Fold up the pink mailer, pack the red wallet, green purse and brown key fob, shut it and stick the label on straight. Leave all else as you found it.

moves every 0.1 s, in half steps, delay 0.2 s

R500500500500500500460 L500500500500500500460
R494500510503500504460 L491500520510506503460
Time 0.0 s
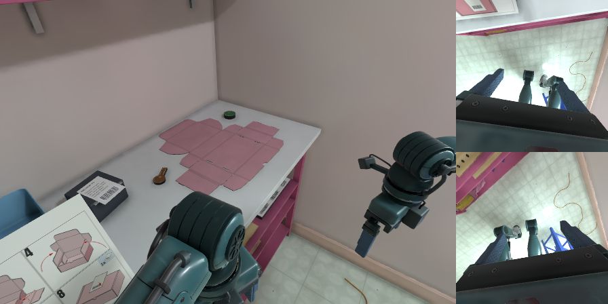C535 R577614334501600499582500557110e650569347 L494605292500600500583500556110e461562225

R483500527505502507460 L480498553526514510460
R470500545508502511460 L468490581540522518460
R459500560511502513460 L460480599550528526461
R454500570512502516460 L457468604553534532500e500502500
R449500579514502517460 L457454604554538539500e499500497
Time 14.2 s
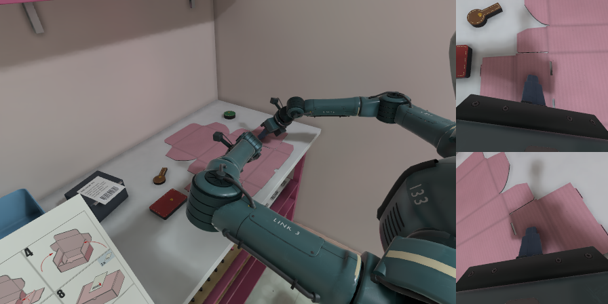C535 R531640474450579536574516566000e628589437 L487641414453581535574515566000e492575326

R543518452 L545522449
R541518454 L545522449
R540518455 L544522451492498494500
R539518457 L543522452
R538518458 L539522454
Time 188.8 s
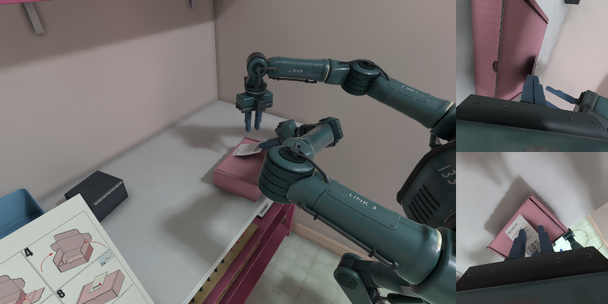C535 R516609437497600501590502544025e593561433 L524615419422550538455413522000e524571338

R471544469502500506500 L506520498e502514506
R486540486 Le500504500
R496540495 L500504500500500500510
R500532500 L498496501
R500526500 L498496501500500500512
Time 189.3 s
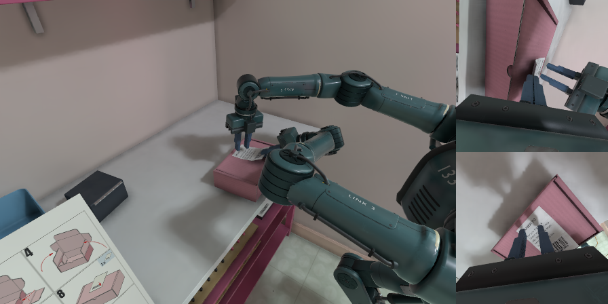C535 R508621428494600504590504544025e587567426 L525620419422550539455413522000e524574339

R500516500 L500496500
L503496497
L510492494
L521488490
L532480486e511472507
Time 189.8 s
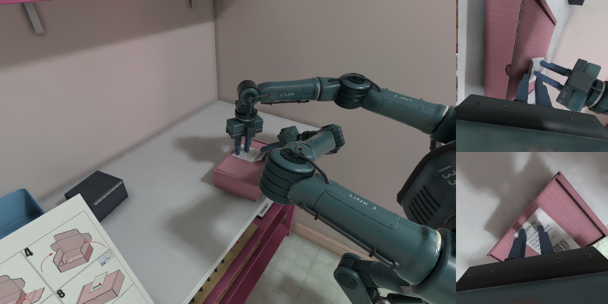C535 R509625428493600504590504544025e587570427 L526619418422550538455413522013e524573339

L536474477500500500540e511458504
L519470458500500500540e496454483
R500508500 L495468436500500500540e482442457
R500496500 L475468421500500500533e470448437
R502482499 L464468418e459466422
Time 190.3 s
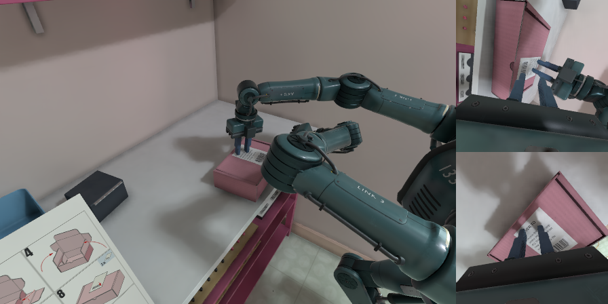C535 R509625428493600504590504544024e587569427 L532612410422550539456413522031e525565338

R515474493 L457470413e460474413
R530478485 L456470414
R535494483 L459472422
R534508484 L462474427
R522518489500500500500 L471480441
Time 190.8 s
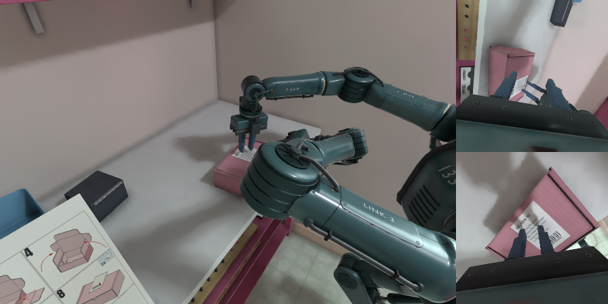C535 R512621427493600504590504544025e590566430 L523605389423550539456413522060e516555316

R510522497 L478484456
R504524499 L486492475
R500520500 L495498491
R500512500
R500510500
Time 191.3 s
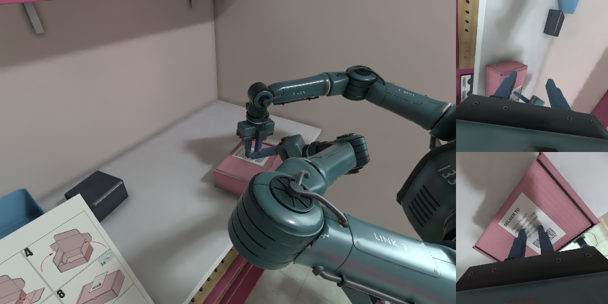C535 R517625424493600504590504544025e594567435 L516599375423550539455413522060e512553298

R500496500
R502482499
R515474493
R530480485
R535496483
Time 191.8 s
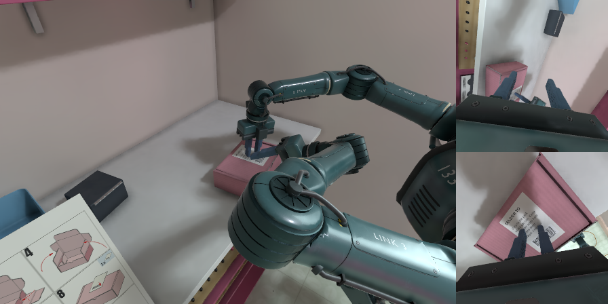C535 R517623424493600504590504544025e594566435 L516600375423550539455413522060e512553298

R535508483e527486519
R524518488e516496513
R509522495
R502524499
R500518500
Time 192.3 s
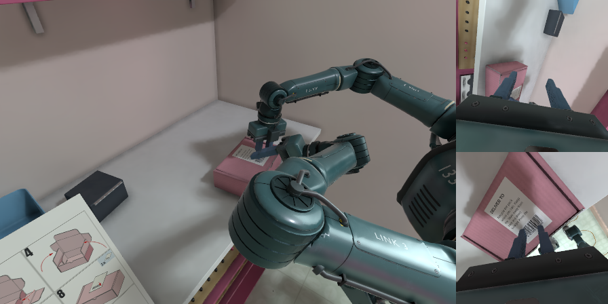C535 R525624420493600504590504544025e600563440 L516599375423550539455413522060e512553298

R500512500
R500514500
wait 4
L497500503
hold
hold
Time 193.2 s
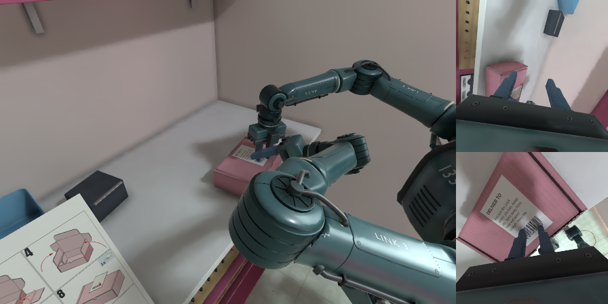C535 R525625420493600504590504544025e600565440 L517600375422550539455413522060e512553298

hold
R500494500
R501474502500500500536
R508448506
R519432516
R534430531
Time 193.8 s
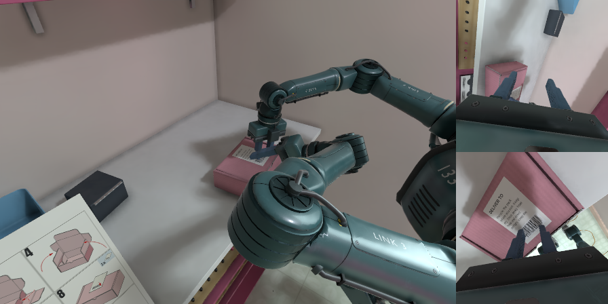C535 R526622420494600504590504544035e600563440 L516600375423550539455413522060e512553298

R549434542
R558440550
R560448552
R553456547e558482522
R547462539e547482515
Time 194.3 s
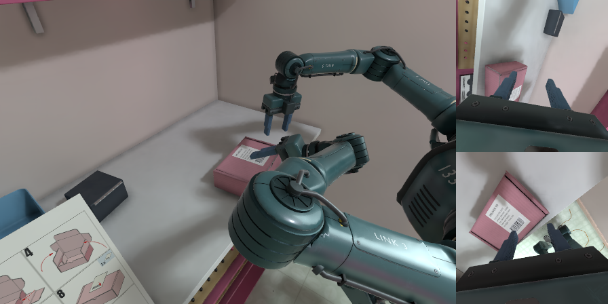C535 R536605429493600504590505544061e612556446 L516599375423550539455413522060e512553298

R535470528
R523478520
R511490509
hold
hold
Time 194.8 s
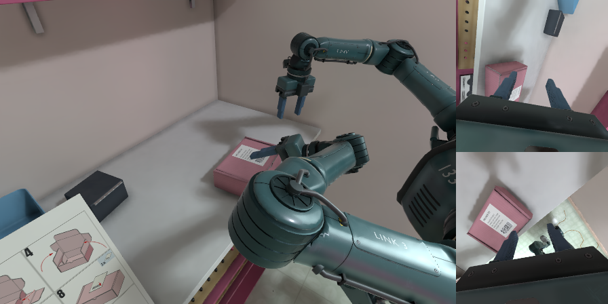C535 R547595439493600504590505544061e623553450 L516599375423550539455413522060e512553298

hold
hold
hold
hold
hold
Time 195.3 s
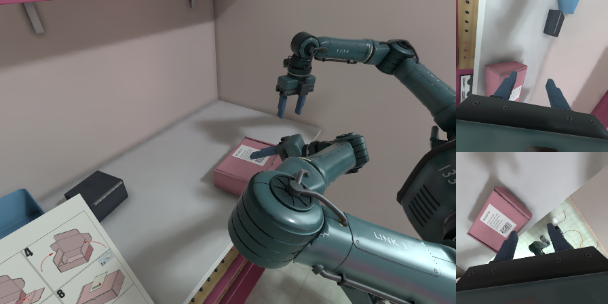C535 R548595439493600504590504544061e624552450 L516600375423550539455413522060e512553298

hold
hold
hold
hold
hold
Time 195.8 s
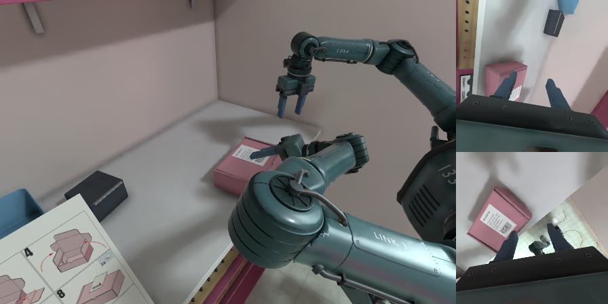C535 R548595439493600504590504544061e624552450 L516600375423550539455413522060e512553298

done
